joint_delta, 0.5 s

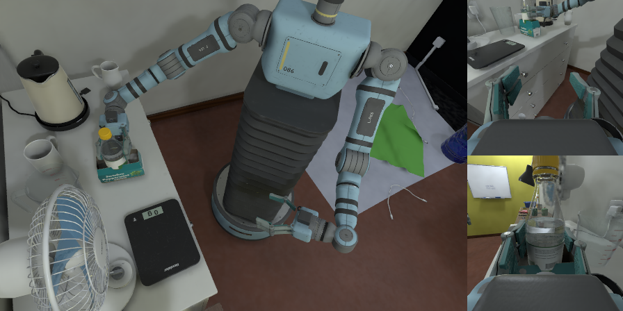R joints 10 49 43 155 -71 -114, 458 -460 975, 85 52 6, 52 -85 0, 62. L joints 35 5 51 78 -101 -97, 433 35 920, -15 -95 -27, -99 16 -1, 90. Torso joints 380. Camera 815 -41 1684, -57 -9 -82, -32 94 12

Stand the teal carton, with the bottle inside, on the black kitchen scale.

R446528635541593525492 L499501502501499500500
